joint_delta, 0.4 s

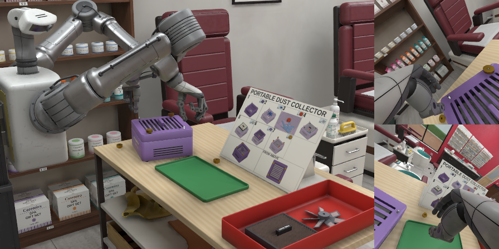R joints 117 55 -105 110 -101 71 -81, 588 -124 194, 0 1 -100, 95 -32 -1, 30, tips 15 27 134, 26 73 135, 7 74 136, -11 43 71. L joints 119 51 -112 112 -85 91 -30, 512 188 163, 2 0 -100, -27 -96 0, 33, tips 14 -26 134, 26 -75 135, 6 -75 136, -11 -43 71. Torso joints 644. Base. Camera -277 -1427 669, 52 80 -31, 84 -55 -1

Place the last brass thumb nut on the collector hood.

R498502489478501511509500t500501500i500499500m500500500r500500500 L472496473631432456590499t500500500i500500500m500500500r500500500 B500500500
